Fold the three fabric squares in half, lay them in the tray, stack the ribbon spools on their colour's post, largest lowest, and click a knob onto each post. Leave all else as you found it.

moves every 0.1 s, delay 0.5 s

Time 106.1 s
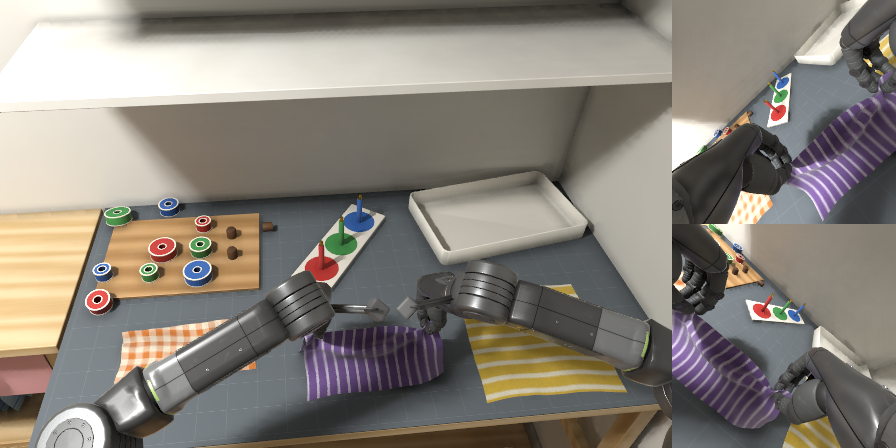C542 R540686393500600500476500597002t516539623i521553625m504558624r488552622l472590609e620656344 L494686388500600500496500400000t516452621i521439624m505440624r488441621l473430609e427661326

R501488490 L500488490
R501489490 L501489490
R501491492 L501490492
R501493494 L501493495
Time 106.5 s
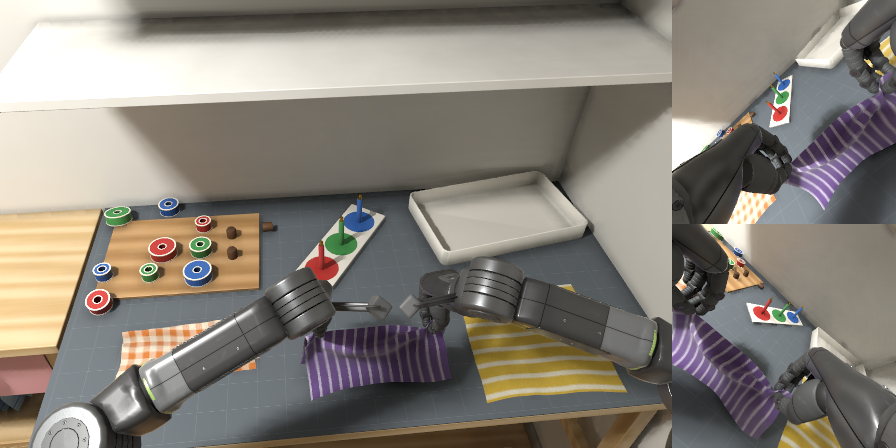C542 R540681390500600500476500597002t516539623i521553625m504558624r488552622l472590609e620653343 L494681385500600500496500400000t516452621i521439625m505441624r488442621l473430609e427659326

L500496497
hold
L500499499
hold
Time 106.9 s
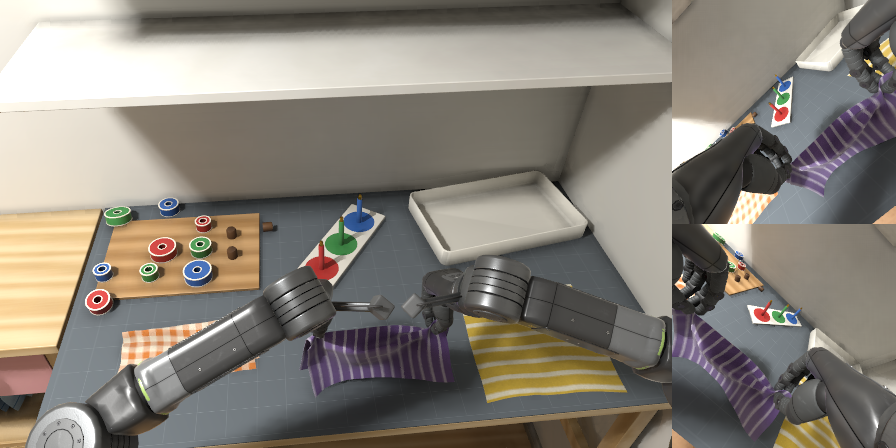C542 R540678387500600500476500597002t516539623i521553625m504558624r488552622l472590609e620651342 L494677382500600500496500400000t516452621i521439625m505441624r488442621l473430609e426657325

hold
hold
hold
hold
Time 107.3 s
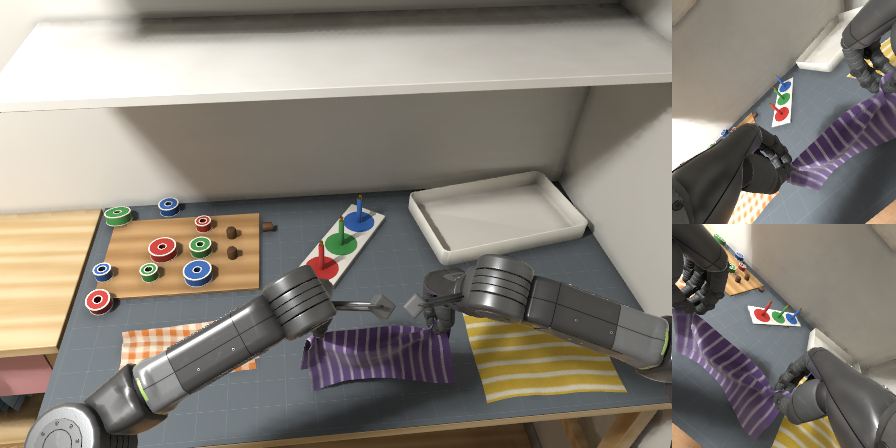C542 R541677386500600500476500597002t516539623i521553625m504558624r488552622l472590609e620651342 L494677382500600500496500400000t516452621i521439625m505441624r488442621l473430609e426657325

hold
hold
hold
hold
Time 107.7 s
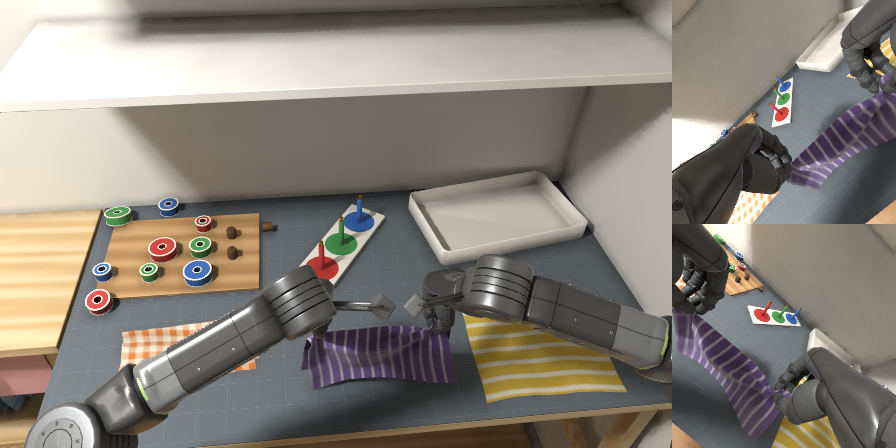C542 R541677386500600500476500597002t516539623i521553625m504558624r488552622l472590609e620651342 L494677382500600500496500400000t516452621i521439625m505441624r488442621l473430609e426657325

hold
R500501502 L500501502
R500503506 L500503505
R499506510 L499506510e502501502
R499508513 L499508513
R499510514 L499510514
R499510514 L499511514
R498512513 L499512513
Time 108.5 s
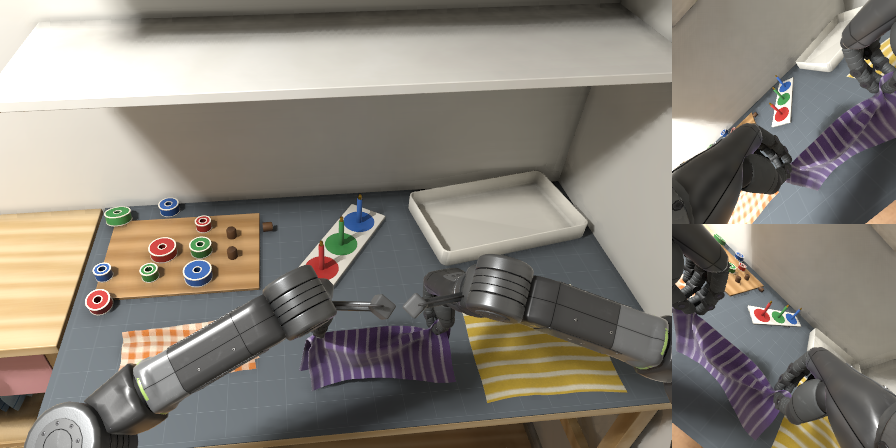C542 R541677387500600500476500597002t516539623i521553625m504558624r488552622l472590609e620651343 L494677382500600500496500400000t516452621i521439625m505441624r488442621l473430609e427657325

R499513512 L498513512
R499514511 L498514511
R500514511 L498514511
R499514511 L499514511
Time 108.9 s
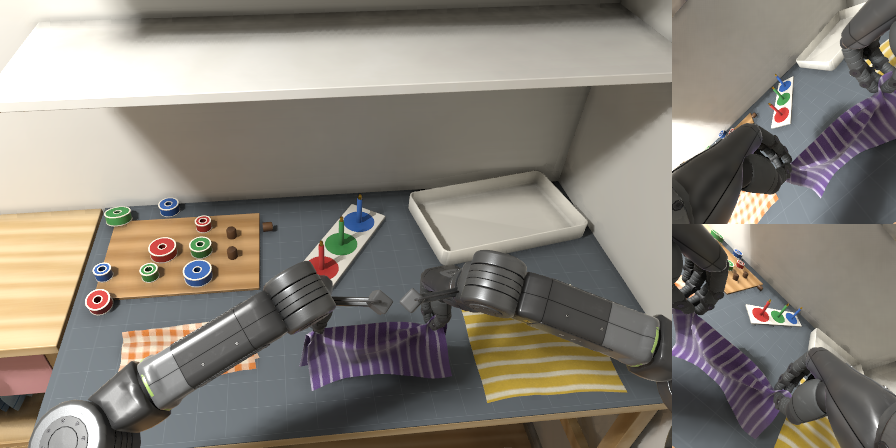C542 R540681392500600500476500597002t516539623i521553625m504558624r488552622l472590609e619654344 L494681387500600499496499400000t516452621i521439625m505441624r488442621l473430609e427659326

R499514511 L499514511
R499514511 L499515510
R499514511 L499514511
R499514511 L499514511
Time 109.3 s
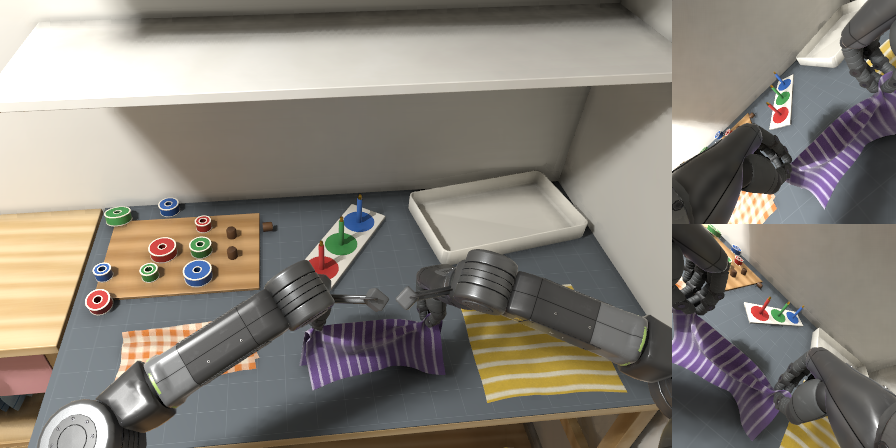C542 R540686397500600500476500597002t516539623i521553625m504558624r488552622l472590609e618657345 L493686392500600499496499400000t516452621i521439625m505441624r488442621l473430609e428662327

R499514511 L499513511
R499513512 L499513512
R499512512 L499513513
R499512513 L499512513
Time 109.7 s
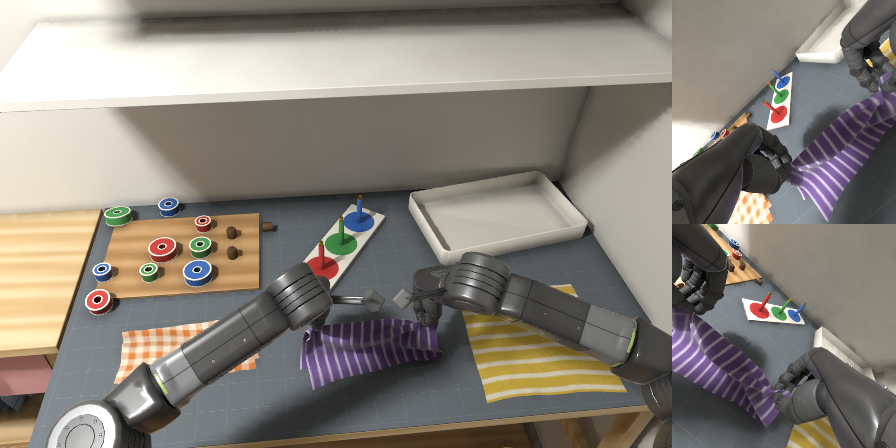C542 R539692402500600500476500597002t516539623i521553625m504558624r488552622l472590609e617660347 L493692397500600499496499400000t516452621i521439625m505441624r488442621l473430609e429665329

R499511514 L498511513
R499511514 L499511514
R499511514 L499510514e507503505
R499511514 L499510514
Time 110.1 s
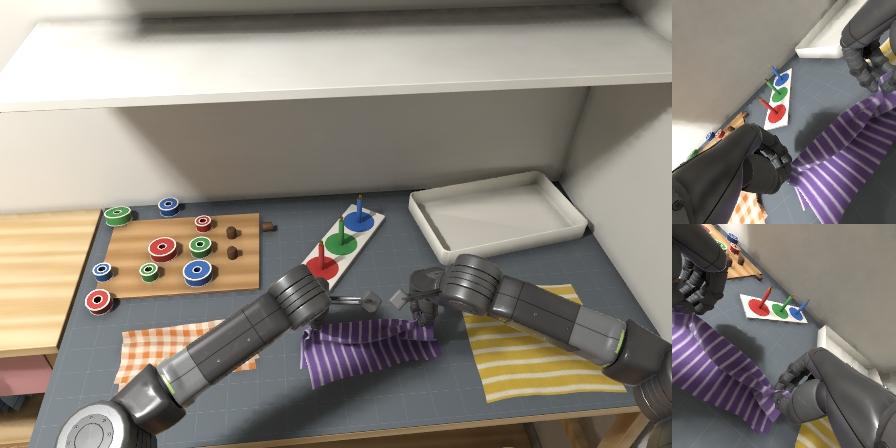C542 R539697406500600500476500597002t516539623i521553625m504558624r488552622l472590609e615663348 L492698402500600499496499400000t516452621i521439625m505441624r488442621l473430609e430668330

R499509515 L498510514
R498509515 L499510515
R498509514 L498510515
R499508511 L499507512
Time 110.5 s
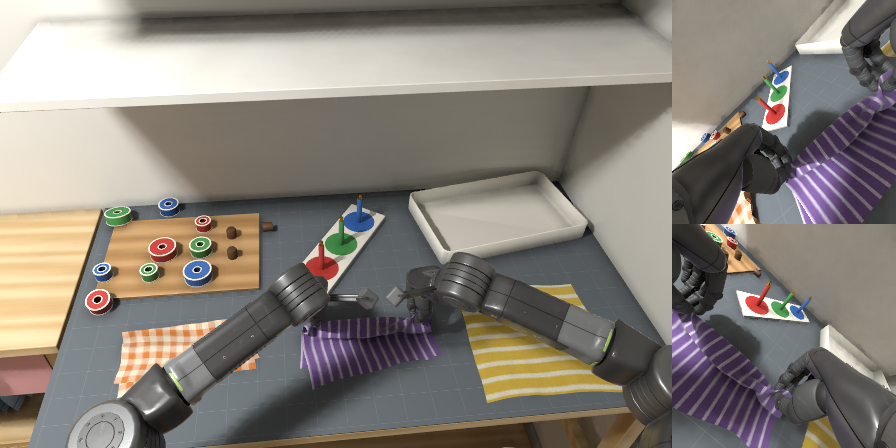C542 R538702412500600500476500597002t516539623i521553625m504558624r488552622l472590609e613665349 L492702407500600499496499400000t516452621i521439625m505441624r488442621l473430609e432670332

R500504508 L499504508
R500501503501500500500 L500501503
hold
R500499499
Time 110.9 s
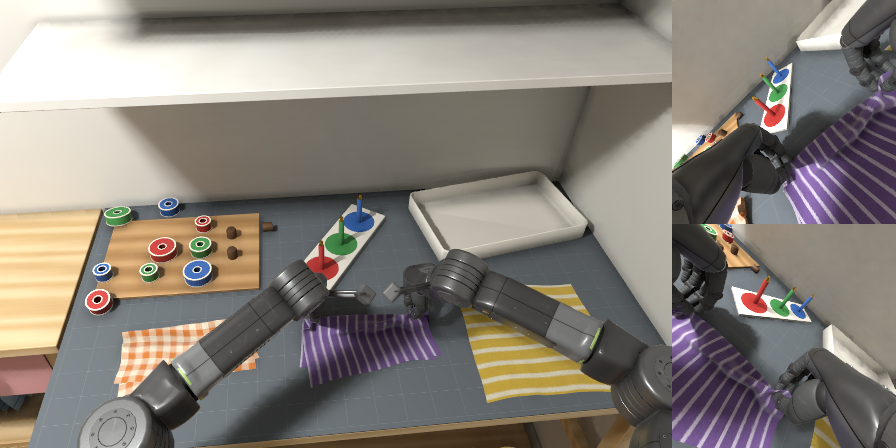C542 R538706418500600500476500597002t516539623i521553625m504558624r488552622l472590609e609668350 L491707413500600499496499400000t516452621i521439625m505441624r488442621l473430609e435672333

hold
hold
hold
hold
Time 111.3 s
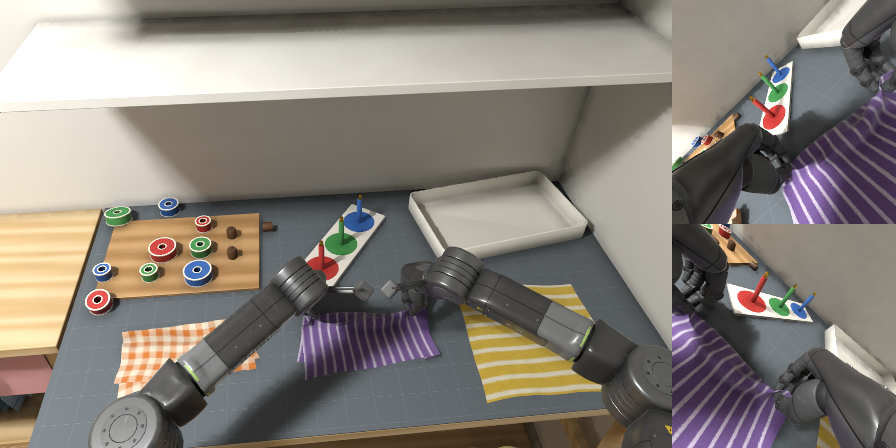C542 R537708421500600500476500597001t516539623i521553625m504558624r488552622l472590609e608669351 L491709416500600499496499400000t516452621i521439625m505441624r488442621l473430609e436673334

Rt500506498i500495498m500501500r500502500 Lt500498500i500503499m500499501r500499500l500499500
Rt500493501i500508501m500510501r500508501l500501500 L500498499t499513503i500494501m499490502r499489501l500494501
Rt499477502i500524501m500520501r498526501l500499500 Lt499531504i500482501m500483502r500482501l500489501
Rt499471502i500528501m500522501r498529500l501496501 Lt499536502i500477500m500479500r500480500l500487500
R500498499i500522499m500516500r499521499l500499500 Lm500484500
Ri500510499r501508499l500501499 Lt500512499r500490499l500494499
Rr502504499 Li500498500
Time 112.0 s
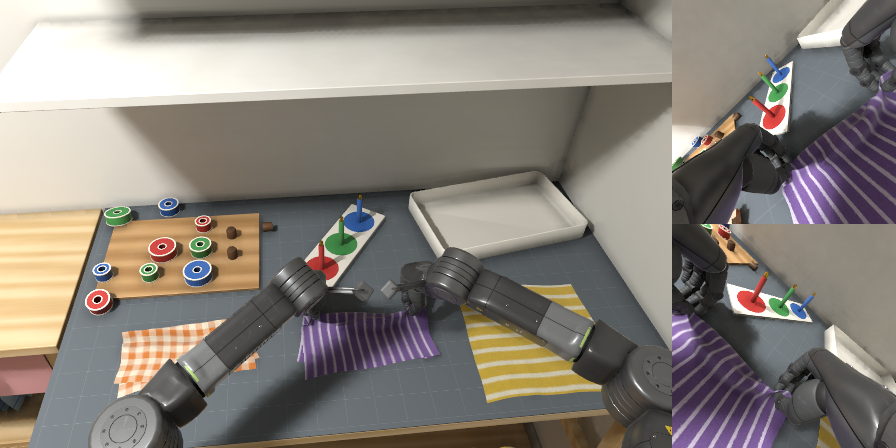C542 R537708421500600500476500597002t516539623i521553625m504559624r488553622l472590609e608669351 L491709416500600500496500400000t516452622i521439625m504440624r488441622l473430609e436673334

hold
hold
hold
hold
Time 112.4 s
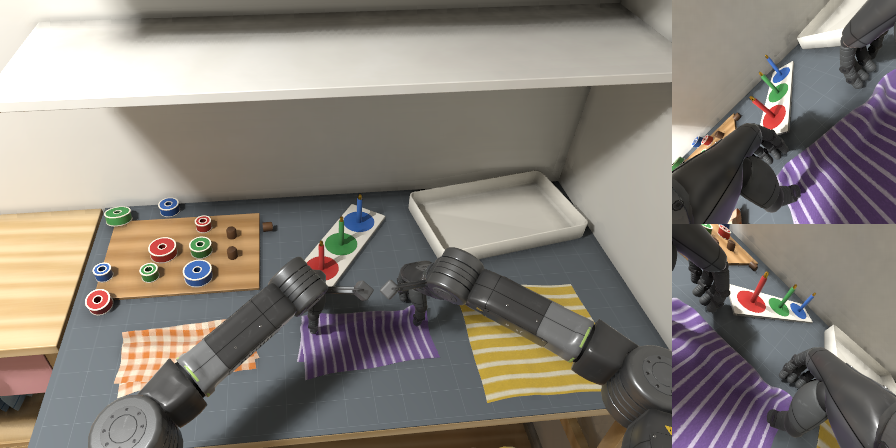C542 R537708421500600500476500597056t515511625i521582625m504583625r486582622l473584611e608669351 L491709416500600500496500400056t515488624i521417625m504417625r488420622l473416610e436673334

L500498499
R500498499
L499497499
hold
R500498499
L500498499
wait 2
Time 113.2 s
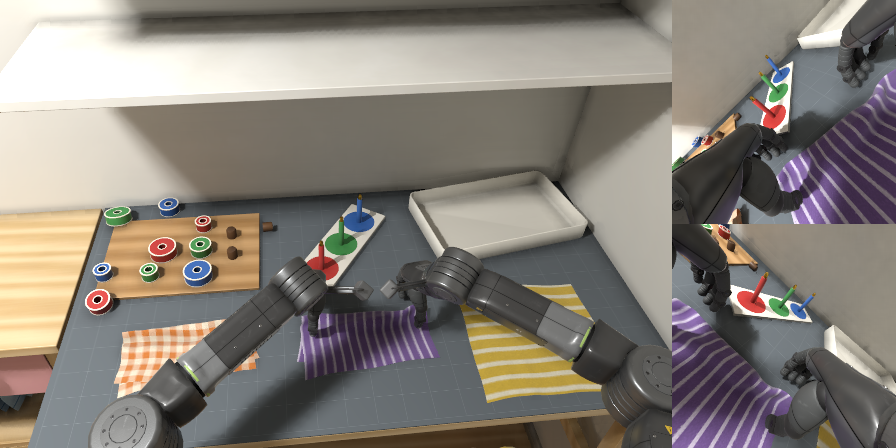C542 R537708421500600500476500597060t515510625i521584625m504584625r488585621l473584611e608668351 L491708416500600500496500400059t515490624i521416625m504416626r488415621l473414609e436672334

R500493498 L501493499
R500486497 L501486498
R501477495 L501477495
R501472492 L501472492
R502470487 L502470488
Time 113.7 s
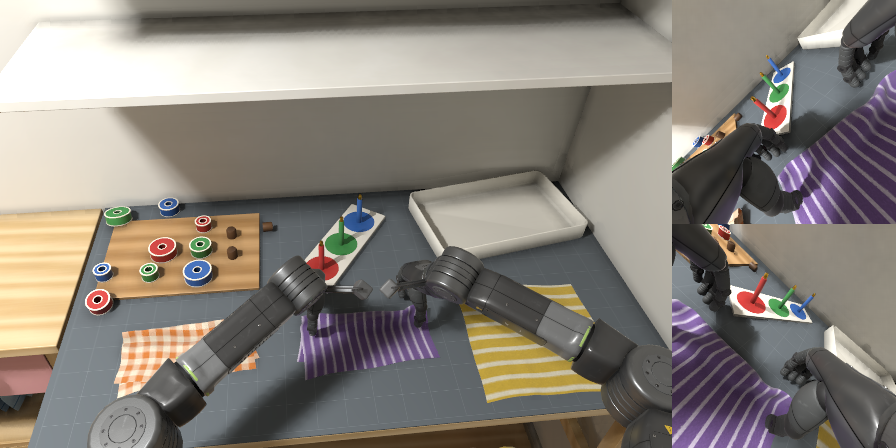C542 R537708421500600500476500597060t515510625i521584625m504584625r488585621l473584611e608668351 L490708416500600500496500400059t515490624i521416625m504416626r488415621l473414609e436672334

R502471484 L502470485e498484496
R502473481 L502473480
R502475479 L502475478
R501482481 L502483481
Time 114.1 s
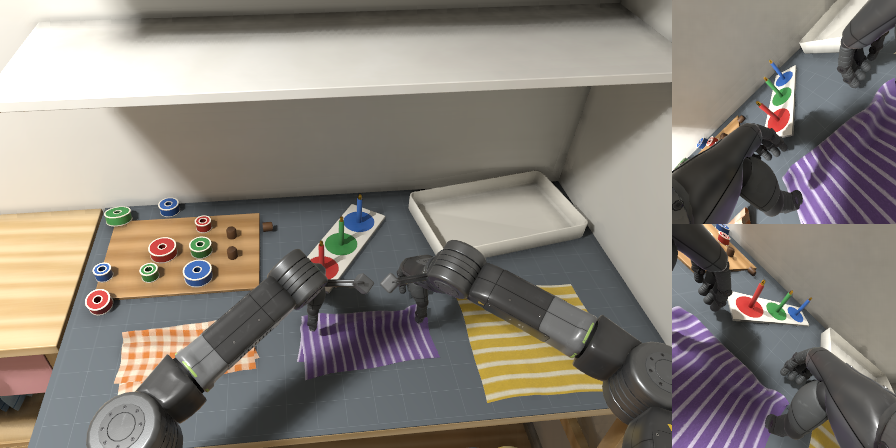C542 R537701420500600500476500597060t515510625i521584625m504584625r488585621l473584611e608665350 L491701415500600500496500400060t515490624i521416625m504416626r488415621l473414609e436669334

R502488486 L501488487
L501494493
hold
hold
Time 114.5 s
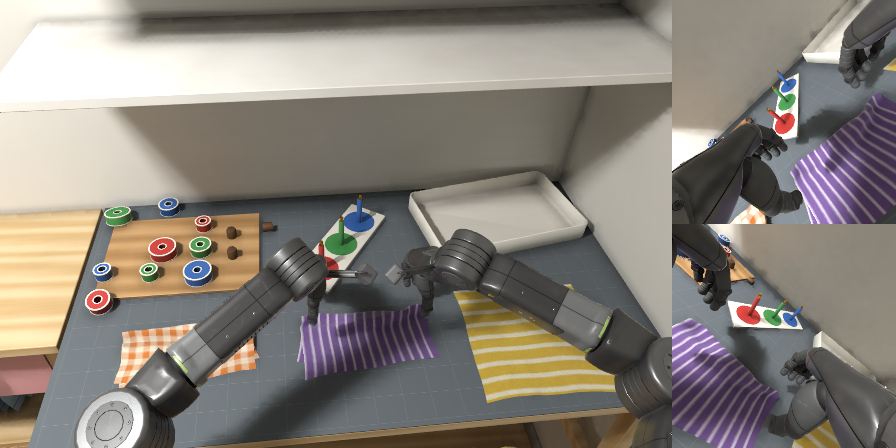C542 R538691413500600501476499597060t515509625i521584625m504584625r488585621l473584611e611660349 L491691408500600500496500400060t515490624i521416625m504416626r488415621l473414609e434664332

hold
R500498498 B500501499
B503505491
B509513476
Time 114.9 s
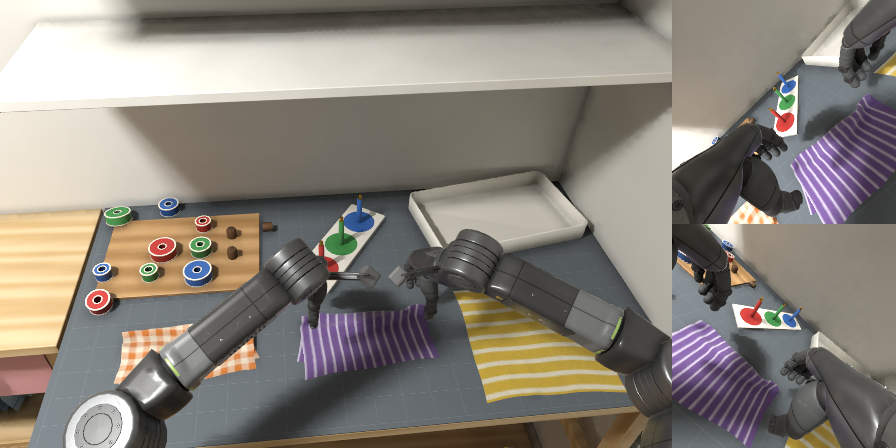C542 R538688410500600500476500597060t515509625i521584625m504584625r488585621l473584611e612658348 L492688405500600500496500400060t515490624i521416625m504416626r488415621l473414609e433663331

B515522458
B520529444
B524534434
B527536429
L500498498 B526536430
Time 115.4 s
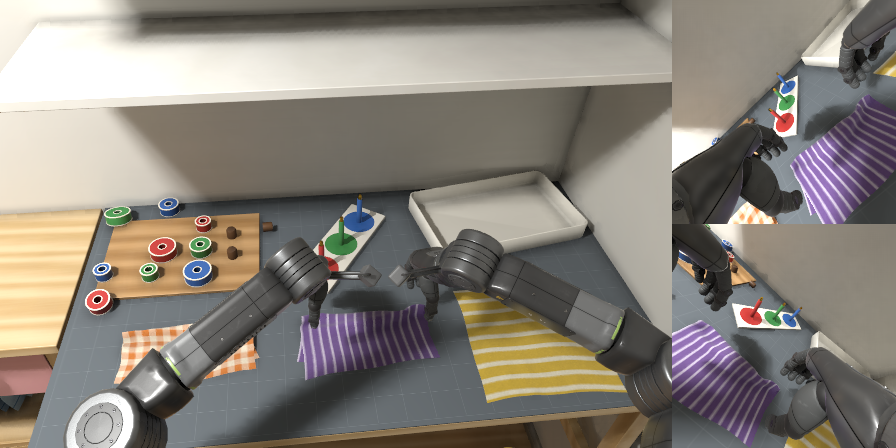C542 R540688410500600500478500598060t515509625i521584625m504584625r488585621l473584611e613658347 L493688406500600500495500400060t515490624i521416625m504416626r488415621l473414609e433662335

B524533436
B519527446
R501498498500500500500 B514519461
B507511479
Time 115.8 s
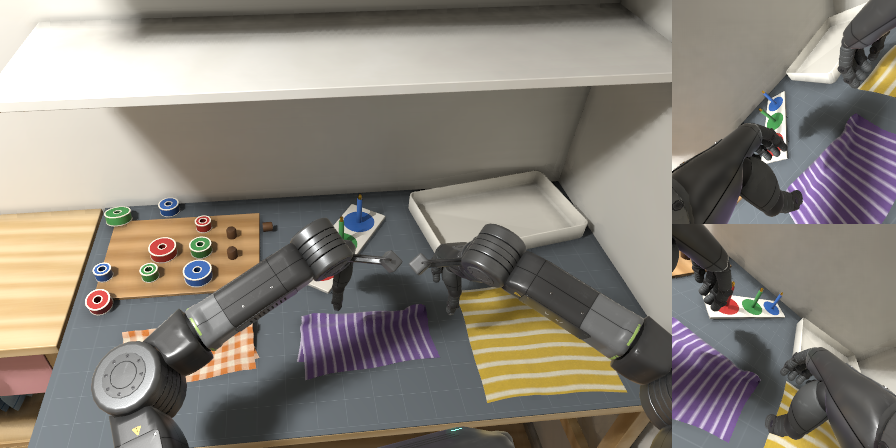C542 R554688415500600500494500600060t515509625i521584625m504584625r488585621l473584611e616658339 L508688419500600500478500402060t515490624i521416625m504416626r488415621l473414609e438663360

hold
hold
R500498498
hold
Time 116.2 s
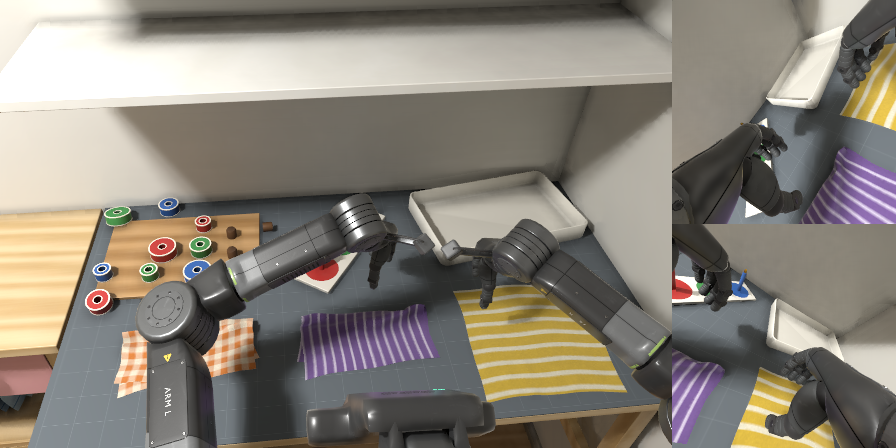C542 R570688417500600500511500599060t515509625i521584625m504584625r488585621l473584611e619658332 L525688429500600499462499408060t515490624i521416625m504416626r488415621l473414609e445662380

hold
hold
hold
R501499498t500501500i500499500m500499500r500499500l499504499 L501499498t500498500i500501500m500501500r500501500l500501500
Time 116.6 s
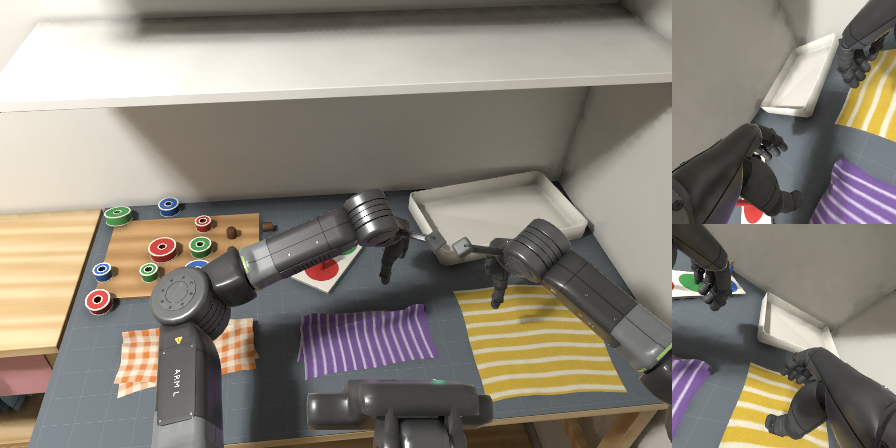C542 R573688416500600500514500599060t515509625i521584625m504584625r488585621l473584611e618658332 L527688429500600500460500408060t515490624i521416625m504416626r488415621l473414609e446662382

R506499497t500502500r500497500l499501498 L505499496500499500500t500496500r500503500l500503500
R513499496500499500500t500507500i500496500m500498500l499500499 L512499492500498500500t500492500i500504500m500502500
R522500494500497500500t500501500i500499500m500499500l500501499 L521500487500497500500t500498500i500501500m500501500l500501500
R529501493500497500500t500506499i500496500m500497500l500500499 L528500483500496500500t500501500i500501500m500502500
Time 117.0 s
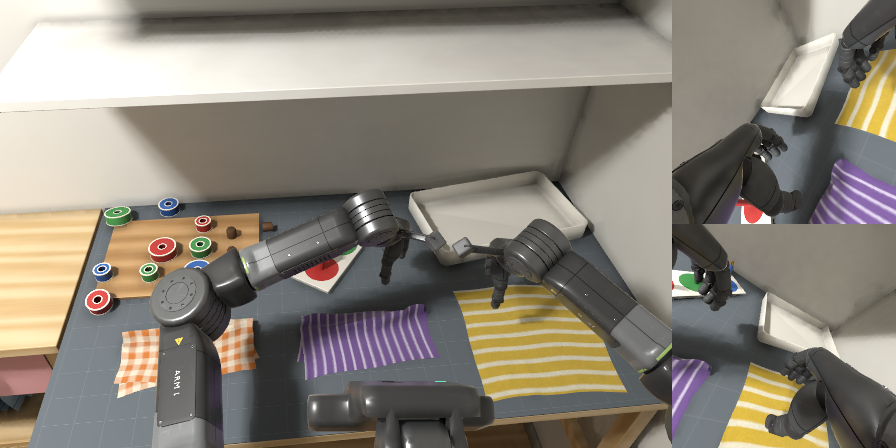C542 R573688417500600500514500599060t515509625i521584625m504584625r488585621l473584611e618658332 L528688430500600500460500408060t515490624i521416625m504416626r488415621l473414609e446662382

R532503492500497500500t500499500i500499500m500498500 L532501481500496500500t500503500
R533503492500497500500i500501500m500499500l500499500 L532502481501495500500
R532504492500496500500t500497500i500501500 L532503482501495500500
R532505493 L531504482500496500500e530496499
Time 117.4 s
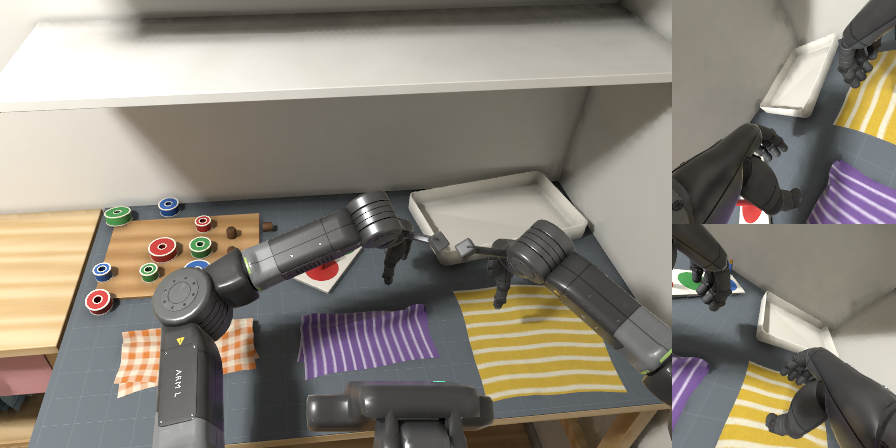C542 R575688416500600500513500599054t515514625i521582625m504583625r488582621l472584610e621659330 L530688428500600500461500408052t515485624i521418625m504417626r488418621l473416609e449662382

R532507494500497500500 L532504482500497500500e531496498
R532508494 L531505483500497500500e530498497
R531508494500498500500 L531507483500497500500e531500496
R530508495501498500500 L530509484500497500500
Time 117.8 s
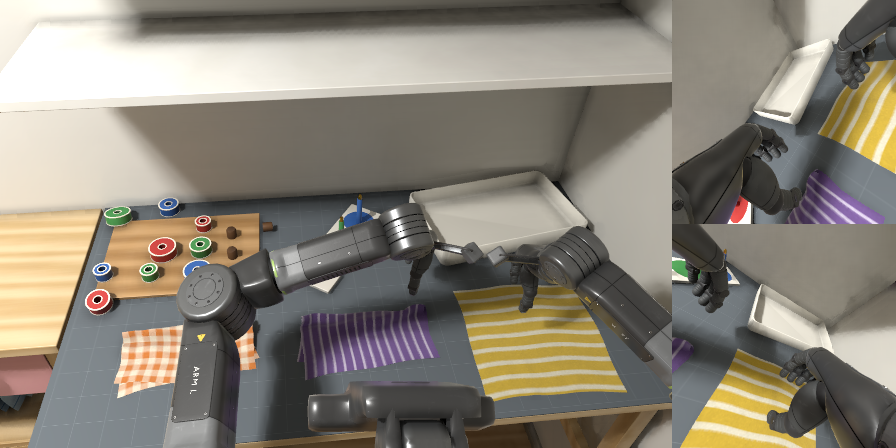C542 R588690413500600500508500600053t515513625i521581625m504581625r488582621l473584609e628662323 L542689421500600500467500406054t515487624i521418625m504419626r488418621l473416609e459661383

R529511495501497500500 L529513483
R529515496 L527517485500498499500
R528516496500498500500 L526519486500498499500
R526516497 L524519487
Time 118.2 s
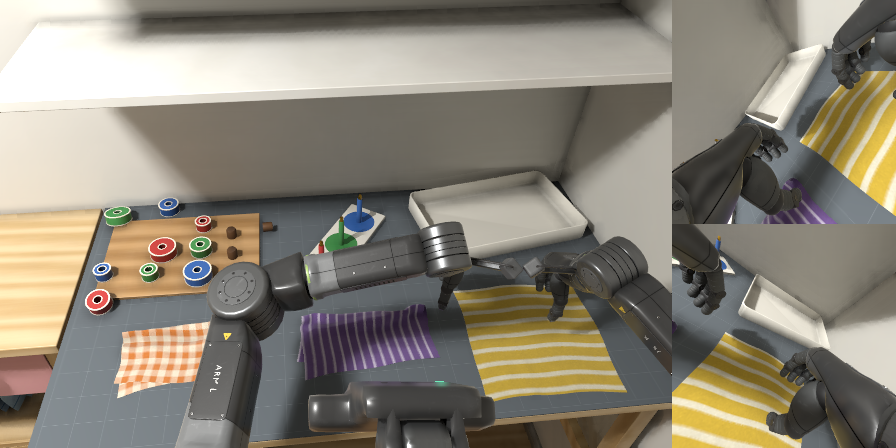C542 R600693411500600500505500600054t515512624i521581625m504581625r488582621l473584609e633665317 L554692415500600500471500404054t515487624i521418625m504419626r488418621l473416609e471660382

R520513497 L519516489
R513509498 L512511493
R506504499 L505505496
hold
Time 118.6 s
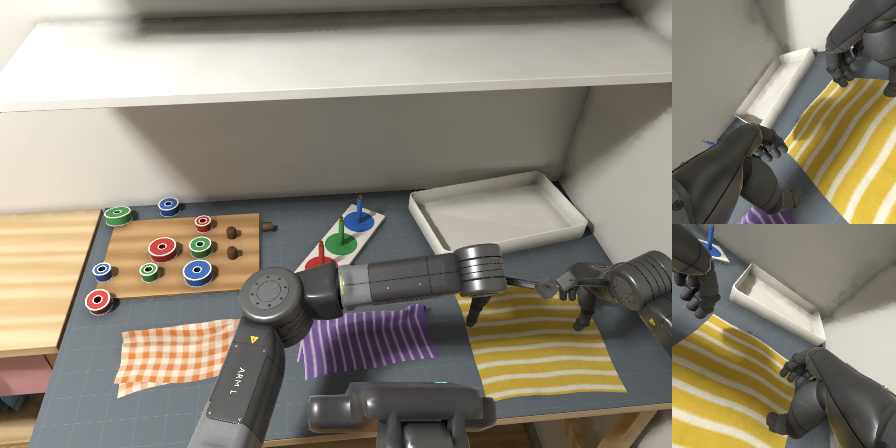C542 R611698410500600501502499600054t515512624i521581625m504581625r488582621l473584609e637669312 L565697409500600500474500403054t515487624i521418625m504419626r488418621l472416609e481662380

R499499499
hold
hold
hold
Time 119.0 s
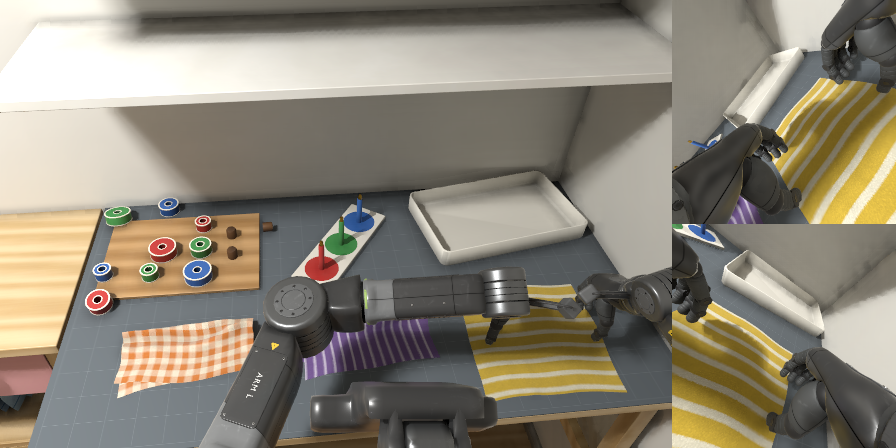C542 R619703409499600500501500600054t515512624i521581625m504581625r488582621l473584609e639671310 L573703406500600500475500403054t515487624i521418625m504419626r488418621l473416609e487665379

hold
R498498500 L498499500
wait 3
R498502499 L499502500
R498505500500499499500 L499505500500499500500
R499511500 L499511501
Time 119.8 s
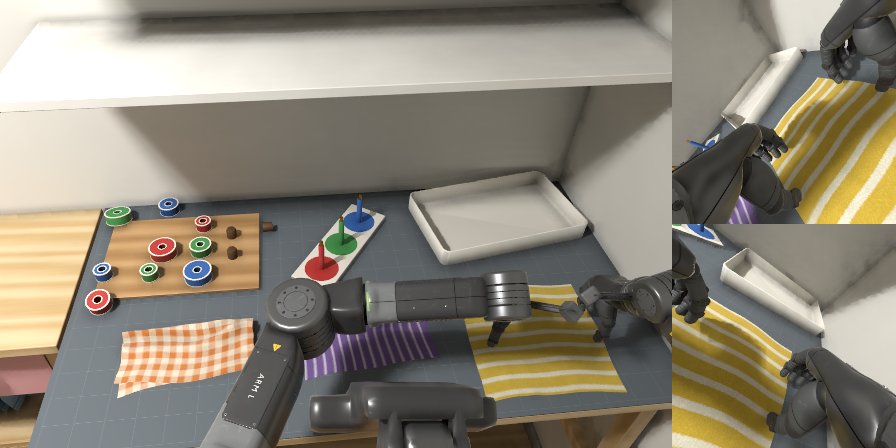C542 R619703409500600500501500600054t515512624i521581625m504581625r488582621l473584609e639671310 L573703406500600500475500403054t515487624i521418625m504419626r488418621l472416609e487665379

R499514501 L499513501
R499513500 L499513501
R499508500 L499509500
R499503500500500500500
hold
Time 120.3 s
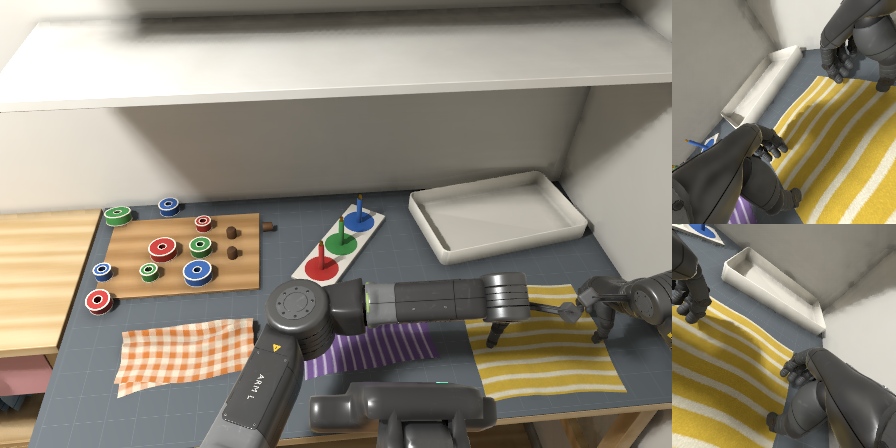C542 R619705409500600500500500600054t515512624i521581625m504581625r488582621l473584609e639672310 L573706406500600500476500403054t515487624i521418625m504419626r488418621l473416609e487666379

hold
hold
R499499499 L498499499
R499500499 L498500499
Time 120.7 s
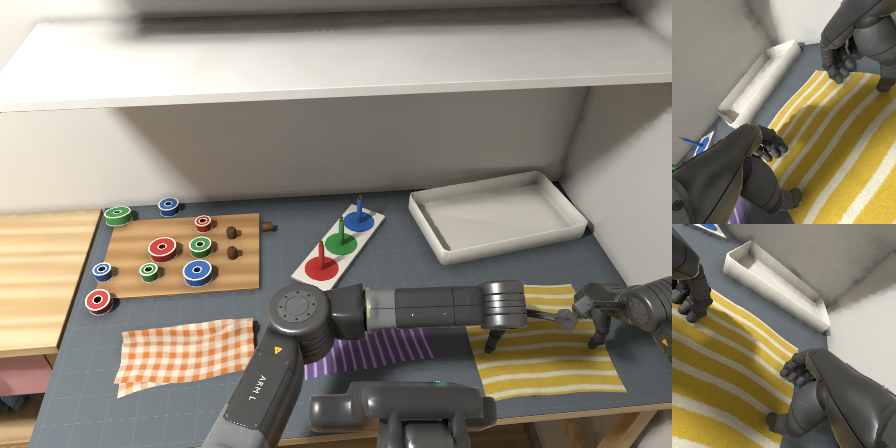C542 R619710409500600500500500600054t515512624i521581625m504581625r488582621l473584609e639674310 L573710406500600500475500403054t515487624i521418625m504419626r488418621l473416609e487669379

R499501499 L499501499
R499502499 L499502499
R499502499 L499502499
R499503499 L499503499
L499503500500500500500
hold
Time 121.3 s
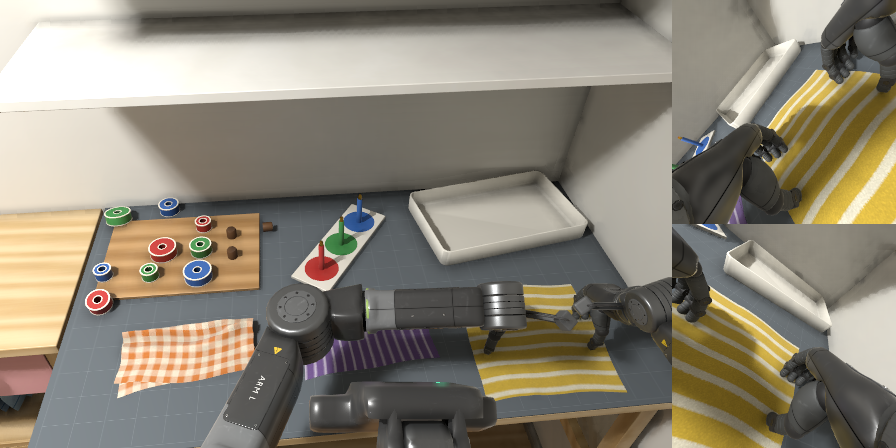C542 R619710410500600500500500600054t515512624i521581625m504581625r488582621l473584609e639674310 L572710406500600500476500403054t515487624i521418625m504419626r488418621l472416609e486669379

hold
Rt500505500i500495500m500495500r500495500l500496500 L499502499t500495500i500505500m500505500r500505500l500505500
hold
Ri500495500r500495500l500496500 Li500505500r500505500l500505500
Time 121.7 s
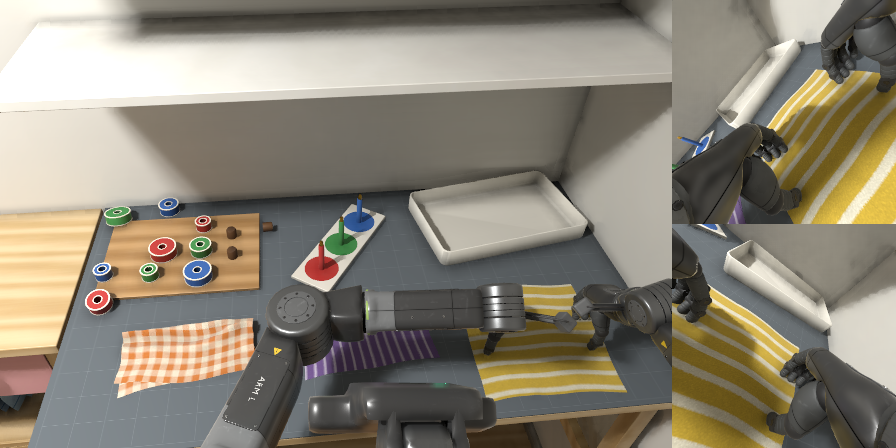C542 R619710409500600501500499600054t515512624i521581625m504581625r488582621l473584609e639674310 L573710406500600501476501403054t515488624i521418625m504419625r488418621l472416609e487669379

Rt500501500i500495500m500495500r500495500l500496500 Lt500495500i500505500m500501500r500505500l500505500
R499502499i500495500m500495500r500495500l500496500 L499501499i500505500m500499500r500505500l500505500
Ri500495500m500495500r500495500l500496500 Li500505500r500505500l500505500
Ri500495500m500495500r500495500l500496500 Lt500495500i500505500r500505500l500505500
Ri500494500m500495500r500495500l500495500 Lt500495500i500505500r500505500l500505500
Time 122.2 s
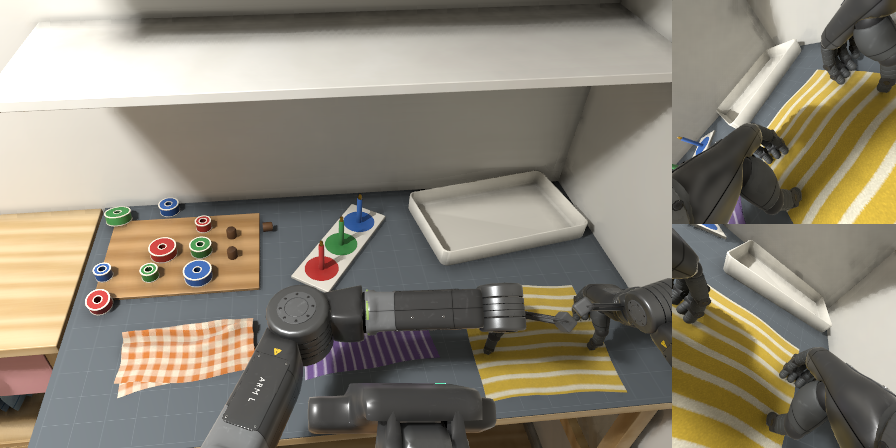C542 R619710410500600501500499600051t515512624i521577625m504580625r488577621l472580609e639674310 L573710407500600501476501403050t515487624i521423625m504420625r488423621l472421609e487669379

Ri500494500m500495500r500495500l500495500 Lt500495500i500506500r500505500l500505500
R499502498i500498499m500495500r500495500l500495500 Lt500495500i500506500r500505500l500505500
Rm500495500r500495500l500495500 Lt500495500i500502499r500505500l500505500
Rm500495500r500495500l500495500 Lt500495500r500505500l500505500
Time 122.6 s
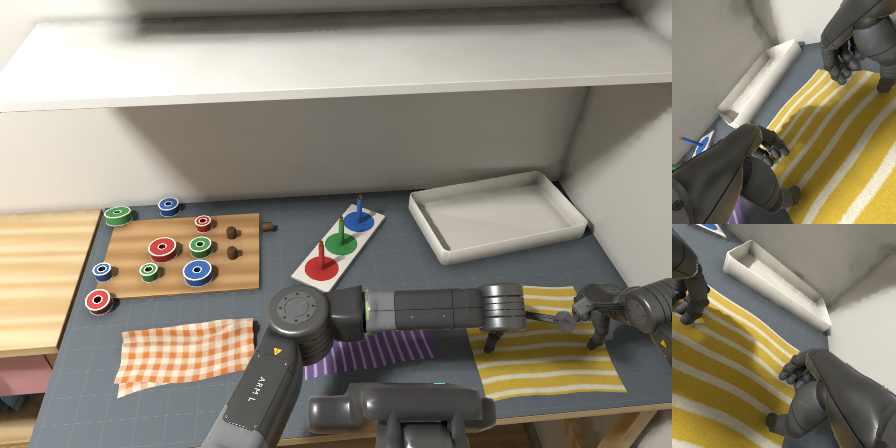C542 R619710410500600501500499600049t515511624i521574626m504576625r488571621l472574609e639674310 L573710407500600500476500403046t515484624i521425626m504420625r488429621l472428609e487669379

Rt500502500m500499500r499498500l500497500 Lt500495500r500505500l500505500
Rt501508500i500498500m500497499r500503500l500502500 Lt500494500r500505500l500505500
Rt501514499i500495500m500496499r500504500 Lt500494500i500499500r500505500l500505500
Rt501517498i500493499m501494499l500502500 Lt500493499r500505500l501505500
